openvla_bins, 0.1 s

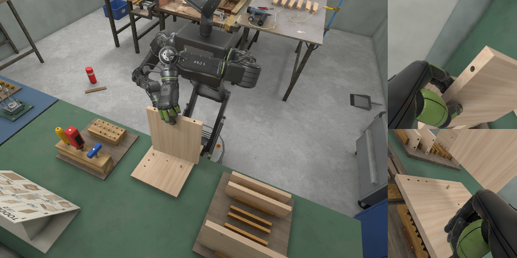R -144 -13 1176, 13 83 54, 29 49 -82, 0, tips 21 44 80, 18 47 124, 6 43 75, -10 40 66, -22 39 60. L -78 -39 817, 30 72 63, 32 -69 64, 11, tips 15 -34 124, 24 -60 124, 5 -60 125, -10 -43 56, -22 -42 51. Base. Camera 1778, 6 -64 -77

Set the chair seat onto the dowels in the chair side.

128 128 128 128 128 128 0 128 128 128 128 128 128 128 128 128 128 128 128 128 128 128 128 128 128 128 128 128 0 128 128 128 128 128 128 128 128 128 128 128 128 128 128 128 128 128 128
